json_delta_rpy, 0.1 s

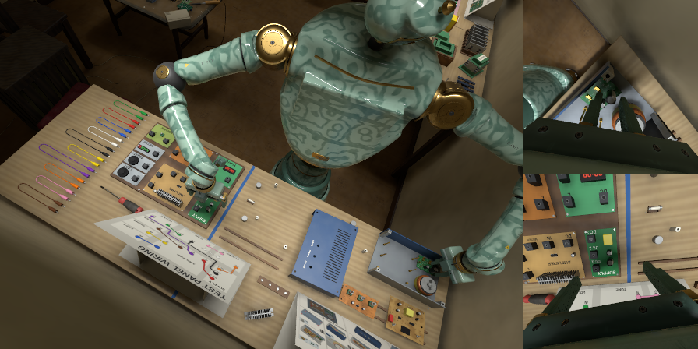R 394 -313 130, 0 1 -100, 0 100 1, 110. L 315 538 57, 1 -1 -100, 90 43 1, 29. Base. Camera 691 -104 1034, -45 -7 -89, -33 94 10

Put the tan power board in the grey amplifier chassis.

{"left": {"position": {"x": 7.5, "y": -2.4, "z": 18.6}, "rotation": {"roll": 0.1, "pitch": 0.0, "yaw": -1.5}}}
